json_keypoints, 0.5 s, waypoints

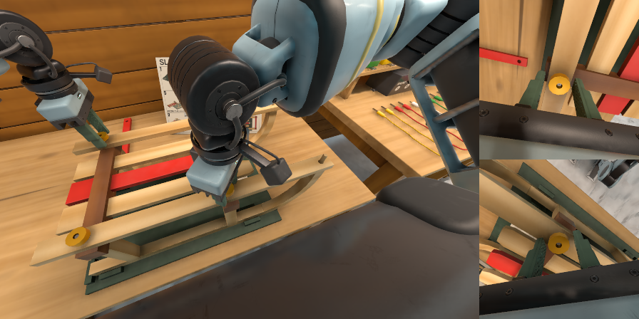R 345 -53 225, 0 0 -100, -75 66 0, 42. L 598 205 224, -1 0 -100, -100 -1 1, 42. Base. Head -20 52. Camera 195 -26 513, 58 -21 -79, -34 -94 0
{"right": {"points": [345.4, -52.7, 345.3, 368.7, -73.5, 225.3, 322.1, -32.3, 225.2]}, "left": {"points": [599.0, 204.7, 344.5, 567.0, 204.6, 224.7, 629.2, 205.0, 224.2]}, "base": [0.0, 0.0, 0.000], "head": [-0.348, 0.908]}

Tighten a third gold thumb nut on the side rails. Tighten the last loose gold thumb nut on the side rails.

{"right": {"points": [345.8, -52.7, 345.2, 375.2, -42.9, 225.2, 316.3, -62.7, 225.2]}, "left": {"points": [598.7, 204.6, 345.1, 583.1, 177.5, 225.1, 613.6, 231.7, 225.0]}, "base": [0.2, -0.1, 0.000]}
